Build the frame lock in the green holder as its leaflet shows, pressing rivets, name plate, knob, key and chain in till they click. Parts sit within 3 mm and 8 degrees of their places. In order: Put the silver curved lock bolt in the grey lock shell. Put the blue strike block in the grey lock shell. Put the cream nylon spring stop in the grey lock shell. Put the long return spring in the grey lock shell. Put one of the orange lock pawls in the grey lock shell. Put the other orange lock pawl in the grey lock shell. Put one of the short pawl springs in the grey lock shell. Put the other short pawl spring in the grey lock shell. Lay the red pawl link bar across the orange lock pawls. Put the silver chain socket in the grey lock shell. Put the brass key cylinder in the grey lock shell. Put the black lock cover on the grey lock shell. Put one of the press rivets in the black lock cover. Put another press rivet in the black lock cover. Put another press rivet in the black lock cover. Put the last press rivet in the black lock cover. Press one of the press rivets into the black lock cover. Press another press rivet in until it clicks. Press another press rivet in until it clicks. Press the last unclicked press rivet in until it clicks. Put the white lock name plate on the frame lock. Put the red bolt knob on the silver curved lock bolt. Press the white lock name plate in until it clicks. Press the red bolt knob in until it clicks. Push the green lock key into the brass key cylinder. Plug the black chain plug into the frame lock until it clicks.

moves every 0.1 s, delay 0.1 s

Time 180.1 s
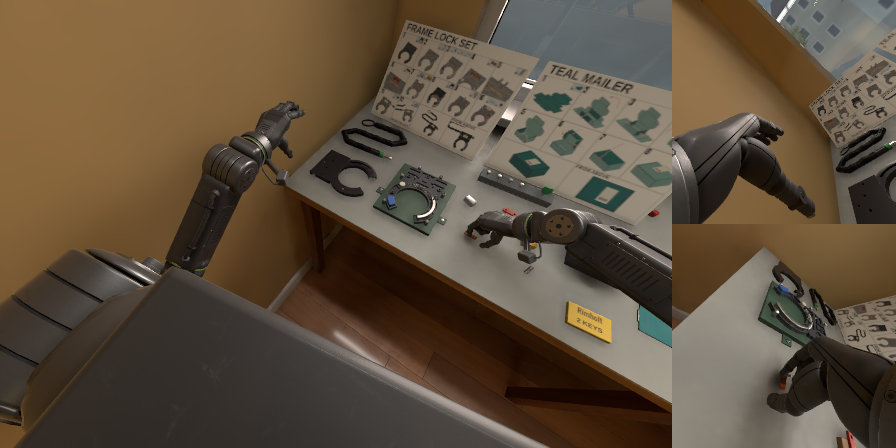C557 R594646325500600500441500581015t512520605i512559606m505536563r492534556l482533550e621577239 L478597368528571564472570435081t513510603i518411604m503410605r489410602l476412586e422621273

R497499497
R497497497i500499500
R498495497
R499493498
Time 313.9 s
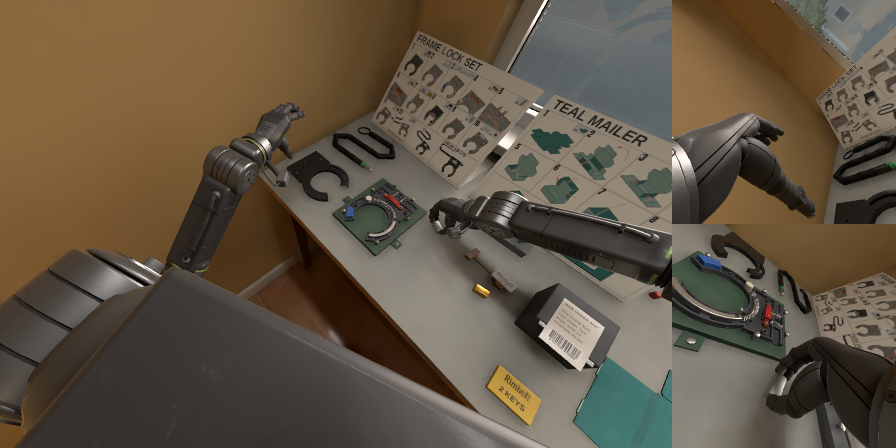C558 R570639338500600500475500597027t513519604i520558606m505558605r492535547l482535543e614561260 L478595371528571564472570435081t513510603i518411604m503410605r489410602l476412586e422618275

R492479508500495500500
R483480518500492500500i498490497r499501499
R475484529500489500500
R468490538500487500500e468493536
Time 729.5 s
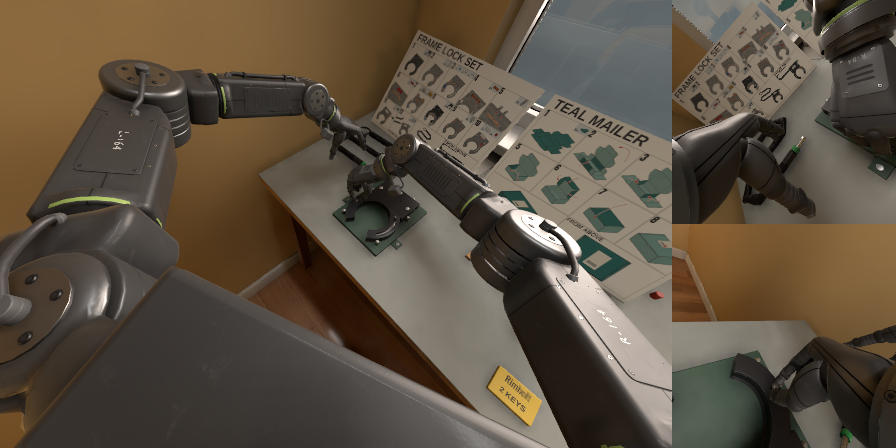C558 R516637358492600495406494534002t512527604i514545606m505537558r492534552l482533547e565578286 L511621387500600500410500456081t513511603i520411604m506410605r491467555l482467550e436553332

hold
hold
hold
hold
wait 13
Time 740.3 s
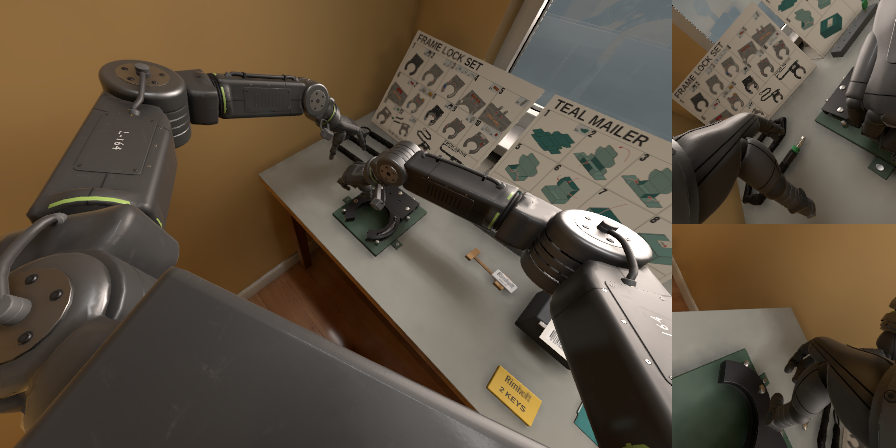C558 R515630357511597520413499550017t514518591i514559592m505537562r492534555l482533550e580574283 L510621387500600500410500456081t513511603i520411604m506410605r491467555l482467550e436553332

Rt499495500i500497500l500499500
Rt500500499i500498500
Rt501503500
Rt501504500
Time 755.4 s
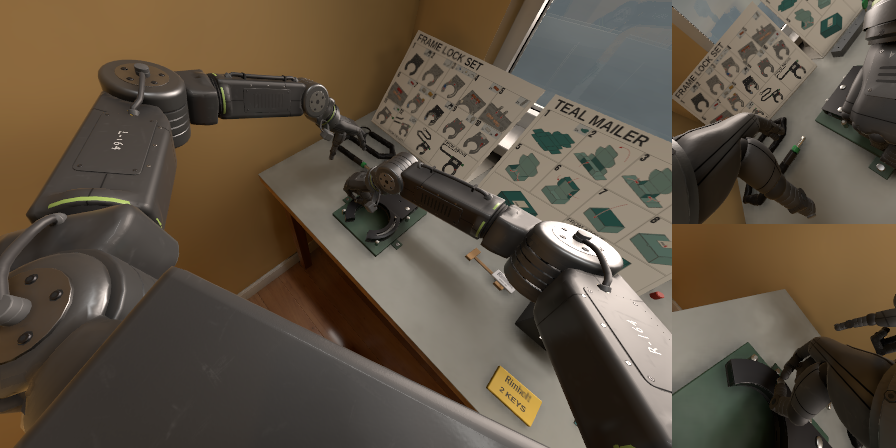C558 R517639358506600507425500567001t515528590i516547591m505538554r491535548l482534544e577579282 L511621387500600502410501456081t513511603i520411604m506410605r491467555l482467550e436553332

L498509494514499497500
R501499498 L498511492517498496500
L499513490518498495500
L500514488518499494500
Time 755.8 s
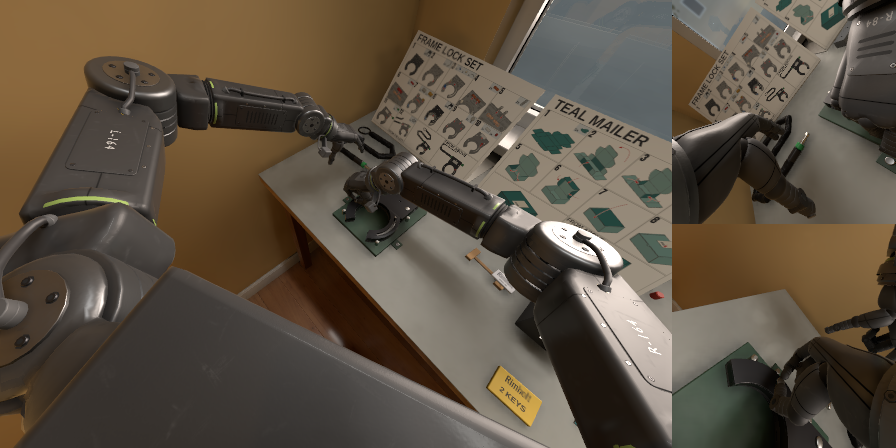C558 R517639358506600507425500567001t515528590i516547591m505538554r491535548l482534544e577579282 L509625387503598518411511455081t513511603i520411604m506410605r491467555l482467550e432552331

L500514489519498494500
L498514491520497494500
L497513493521495494500
L497512494519495495500
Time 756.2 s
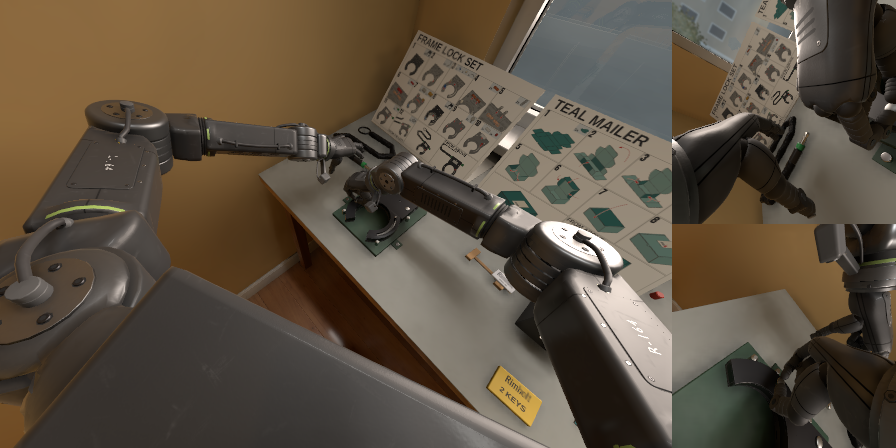C558 R517639358506600507425500567001t515528591i516547591m505538554r491535548l482534544e577579282 L510630384509592539413526457081t513511603i520411604m506410606r491467555l482467550e425563327

L497511495517495495500
L497509496515495496500
L498508496512496497500
L499506497509497497500
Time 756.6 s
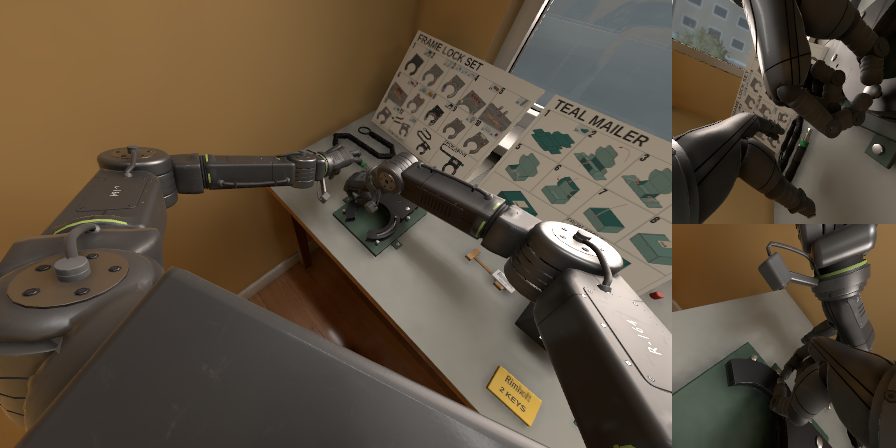C558 R517639358506600507425500567001t515528591i516547591m505538554r491535548l482534544e577579282 L509633383511583555418539459081t513511603i520411604m506410606r491467555l482467550e421578320

L499504497506498498500
L500502498504498499500
Rt501504498i500496499
hold
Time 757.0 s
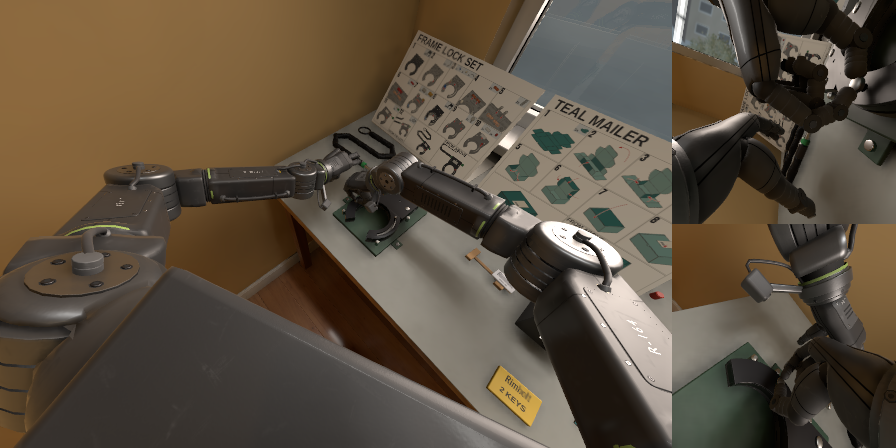C558 R517639358506600507425500567001t515528591i516547591m505538554r491535548l482534544e577579283 L508635383511578561420543459081t513511603i520411604m506410606r491467555l482467550e420584317

hold
hold
hold
hold
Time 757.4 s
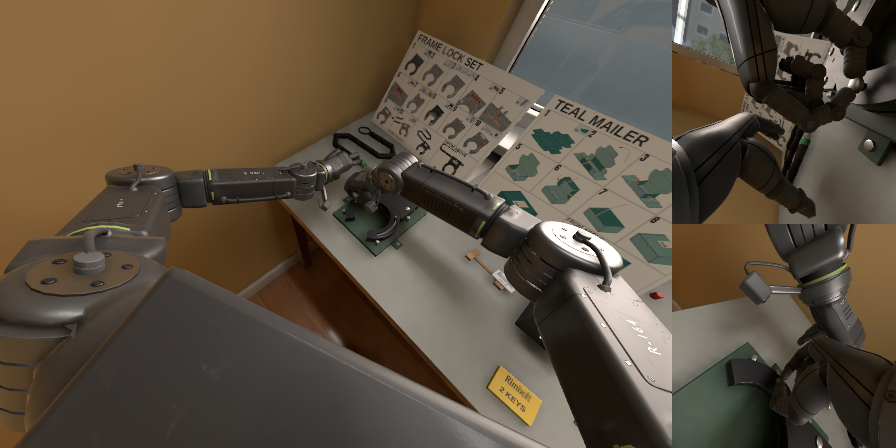C558 R517639358506600507425500567001t515529590i515547592m505538554r491535548l482534544e577579283 L508635383511578561420543459081t513511603i520411604m506410606r491467555l482467550e420585317

hold
hold
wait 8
Rt499504498i501495497
hold
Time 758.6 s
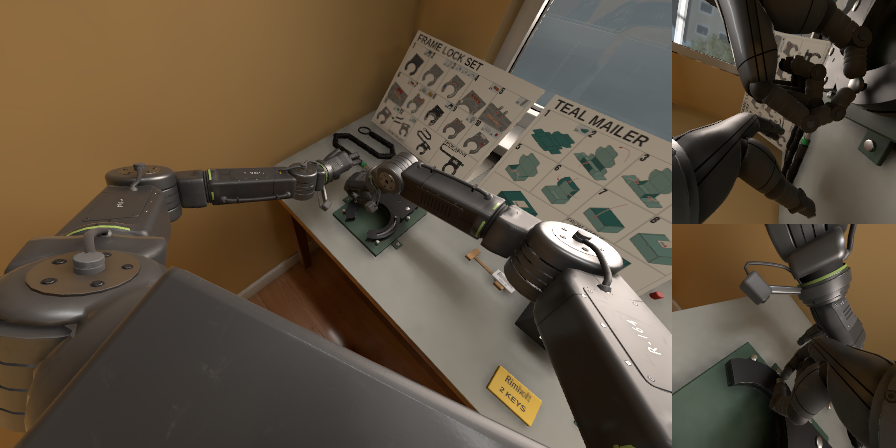C558 R517639358506600507425500567001t515529590i515548592m505538554r491535548l482534544e577579283 L508635383511578561420543459081t513511603i520411604m506410606r491467555l482467550e420585317

hold
hold
hold
R501499498501501501500
R501499498502501503500
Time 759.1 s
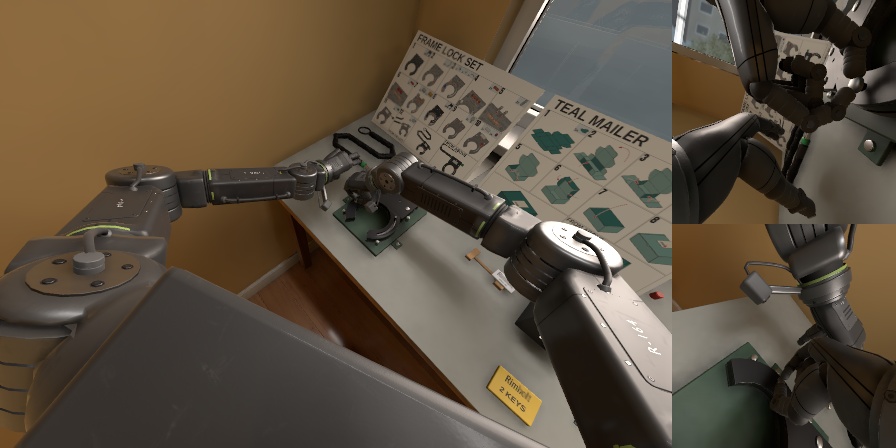C558 R517639358506600507426500567001t515529591i515547591m505538554r491535548l482534544e577579283 L508635383511578561420543459081t513511603i520411604m506410606r491467555l482467550e420585317

R501499498503500505500
R502499499503500506500
R502499499504500507500e506505496
R501499499504500507500
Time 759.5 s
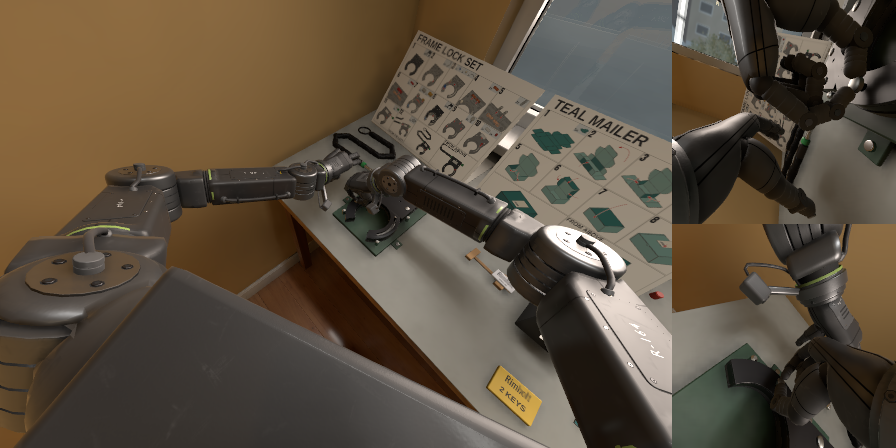C558 R517639358501600509426495567001t514529591i515547591m505538554r491535548l482534544e579581281 L508635383511578562420543459081t513511603i520411604m506410606r491467555l482467550e420585317

R501500498504500507500
R501500498504500507500
hold
hold
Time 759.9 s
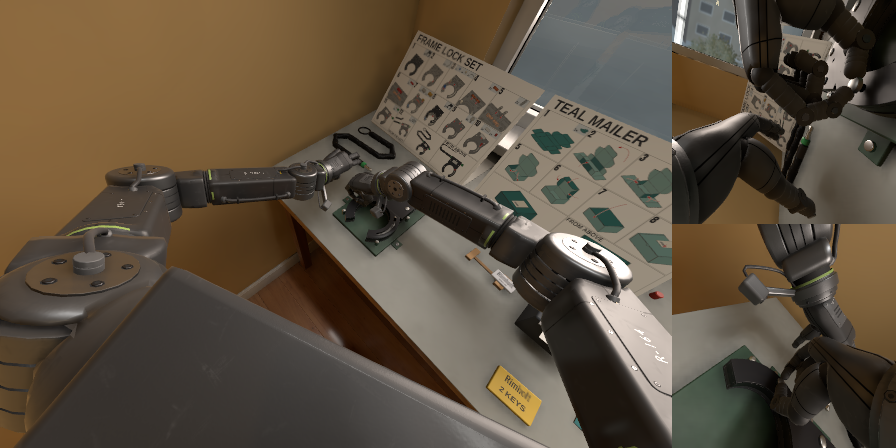C558 R517639358494599513427486567001t514529590i515547591m505538554r491535548l482534544e581583280 L508635383511578562420543459081t513511603i520411604m506410606r491467555l482467550e420585317

hold
hold
hold
hold
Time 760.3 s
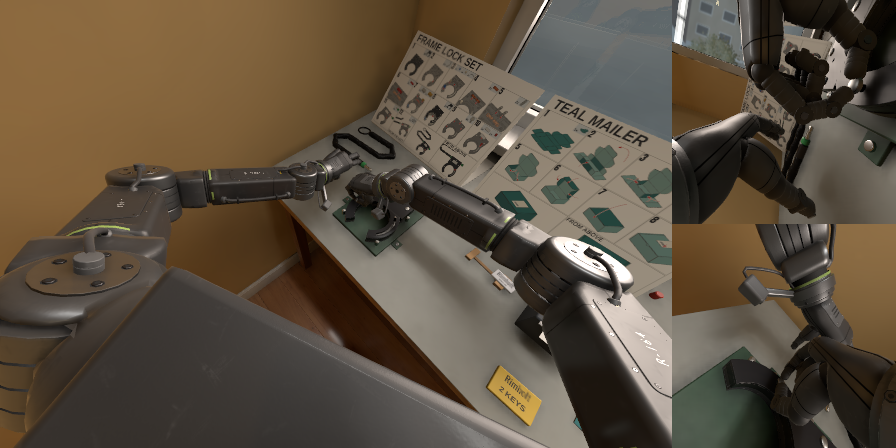C558 R517639358491599515427484567001t514529590i515547592m505538554r491535548l482534544e582583279 L508635383511578561420543459081t513511603i520411604m506410606r491467555l482467550e420585317

hold
hold
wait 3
Rt501503499i501494497
hold
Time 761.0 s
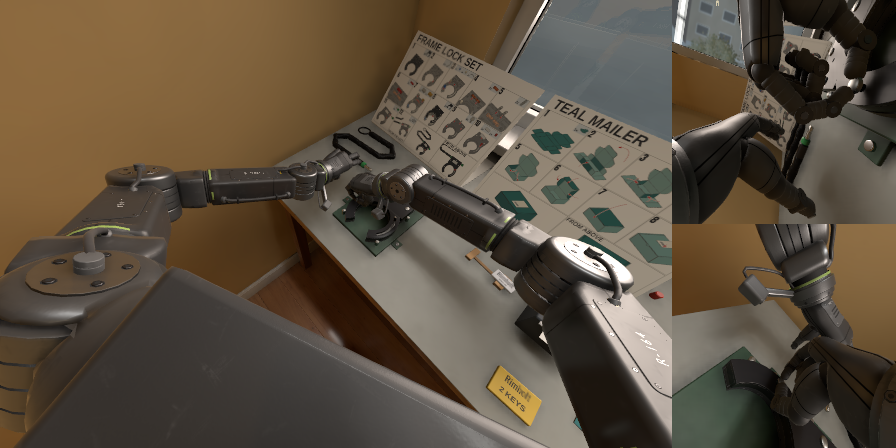C558 R517639358491599515427484567001t514529590i515547592m505538554r491535548l482534544e582583279 L508635383511578562420543459081t513511603i520411604m506410606r491467555l482467550e420585317

hold
hold
hold
hold
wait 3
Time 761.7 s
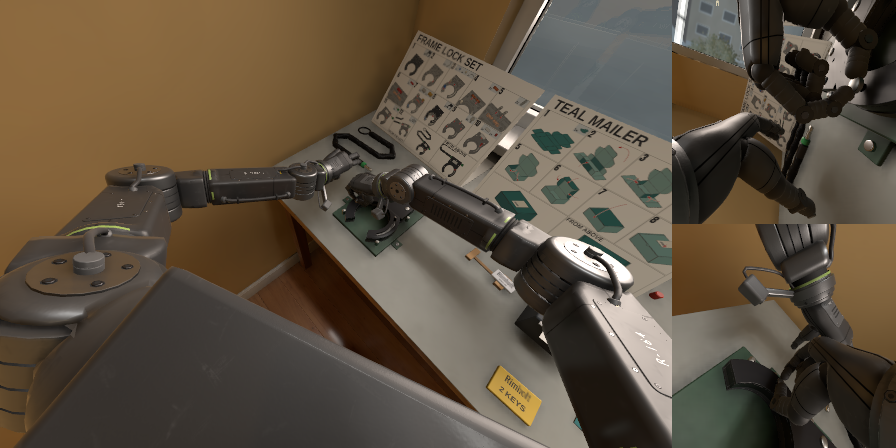C558 R517639358491599515427484567001t515529590i515547592m505538554r491535548l482534544e582583279 L508635383511578562420543459081t513511603i520411604m506410606r491467555l482467550e420585317

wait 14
R500499499
R500500499
hold
R500501499
hold
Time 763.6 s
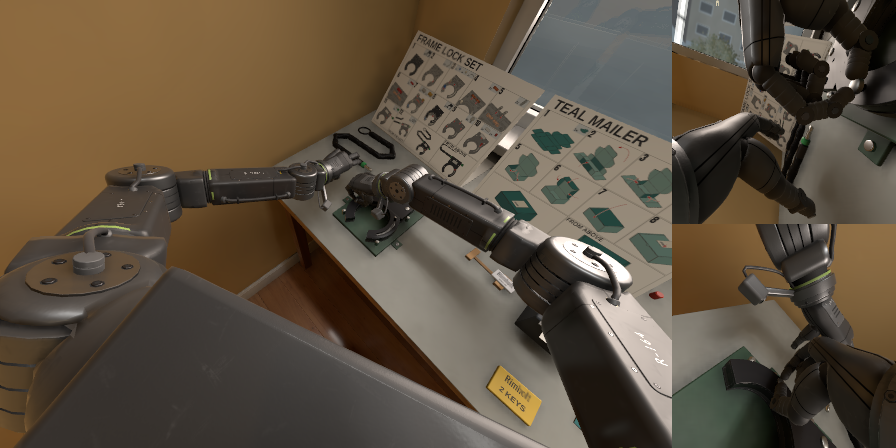C558 R517640358491599515427484567001t515529590i515547592m505538554r491535548l482534544e582583279 L508635383511578562420543459081t513511603i520411604m506410606r491467555l482467550e420585317

hold
R501501498t500502500 L500499499
hold
hold
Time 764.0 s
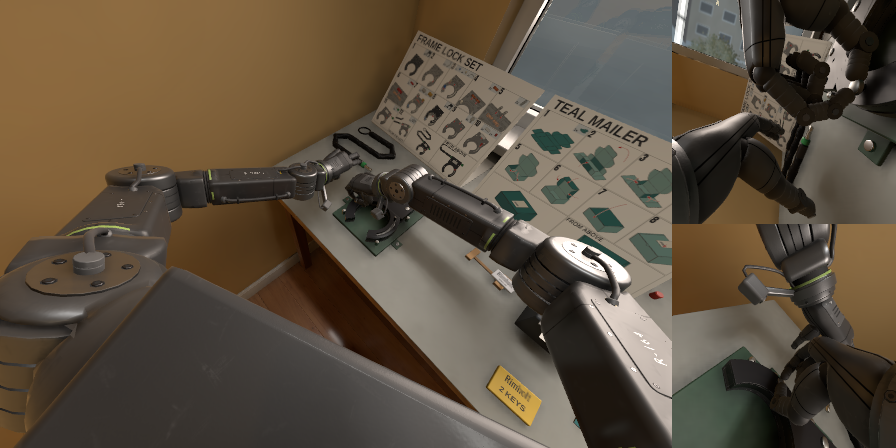C558 R517640358491599515427484566001t515529590i515547592m505538554r491535548l482534544e581584279 L508635383511578562420543459081t513511603i520411604m506410606r491467555l482467550e420585317

hold
hold
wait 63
R500500499
R500499499
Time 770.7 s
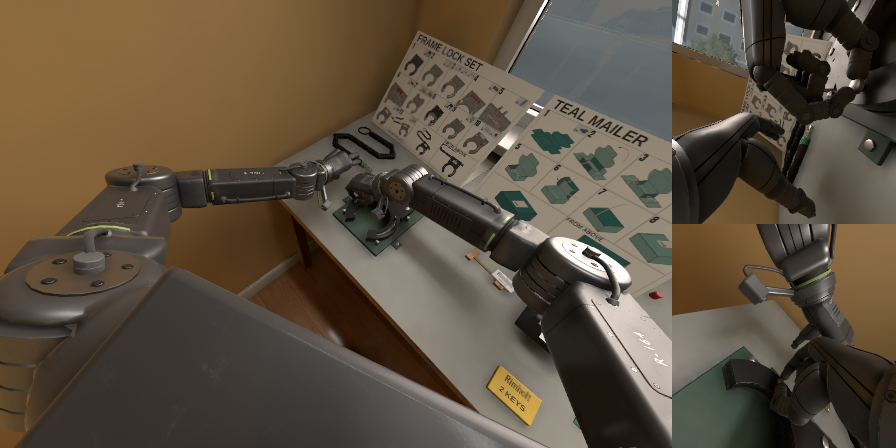C558 R517640358491599515427484566001t515528590i515547591m505538554r491535548l482534544e581584279 L508635383511578562420543459081t513511603i520411604m506410606r491467555l482467550e420585317

R501498499500500502500
R501498499501500505500
R501498499502500508500
R501498498502500509500
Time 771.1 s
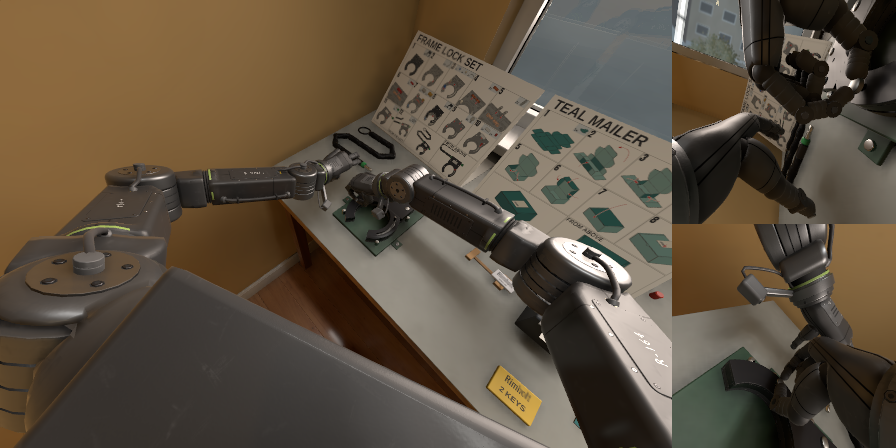C558 R517639358489598515427482566001t515528591i516546592m505538554r491535548l482534544e582584279 L508635383511578561420543459081t513511603i520411604m506410606r491467555l482467550e420585317

R501497498502500510500
R501497499502500509500
R501497499502500507500t499504498
R501497499502500505500
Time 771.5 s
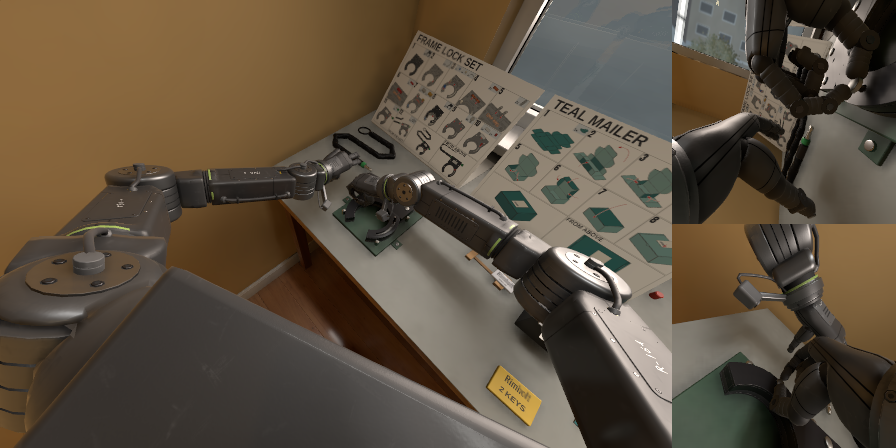C558 R516639358479596517430473566002t515528591i516546591m505538554r491535548l482534544e583587276 L508635383511578562420543459081t513511603i520411604m506410606r491467555l482467550e420585317

hold
R501497499
hold
hold
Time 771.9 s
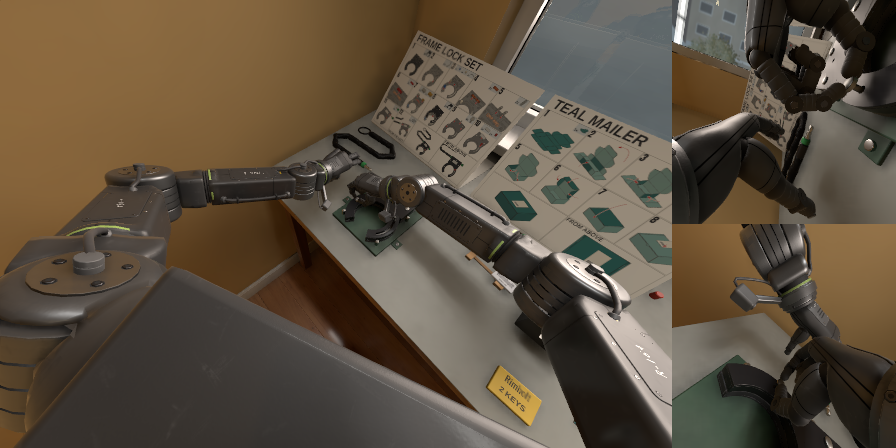C558 R517638359475595518431469565002t514528591i516546591m505538554r491535548l482534544e584588275 L508635383511578562420543459081t513511603i520411604m506410606r491467555l482467550e420585317

R500499498
hold
hold
hold
